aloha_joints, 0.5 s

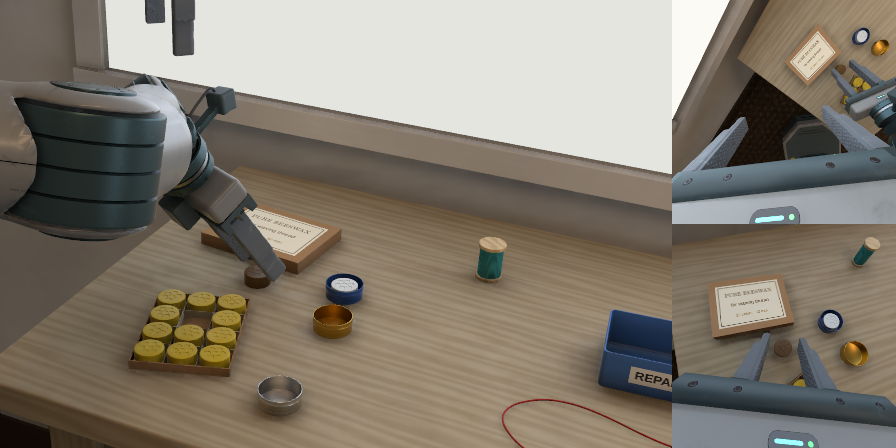R joints 84 22 -104 97 -133 59 -107, 728 -21 33, 54 17 -82, 31 -95 0, 48. L joints 102 30 -90 84 -80 97 -126, 676 178 261, 0 0 -100, 0 -100 0, 128. Torso joints 682. Camera 380 -1031 631, 36 81 -46, 92 -38 4
[1.783, 0.530, -1.578, 1.460, -1.401, 1.689, -2.201, 1.00, 1.459, 0.389, -1.818, 1.690, -2.319, 1.038, -1.873, 0.38, 0.682]

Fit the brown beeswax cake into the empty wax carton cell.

[1.783, 0.530, -1.578, 1.460, -1.401, 1.689, -2.201, 1.00, 1.452, 0.386, -1.820, 1.683, -2.326, 1.032, -1.872, 0.35, 0.682]
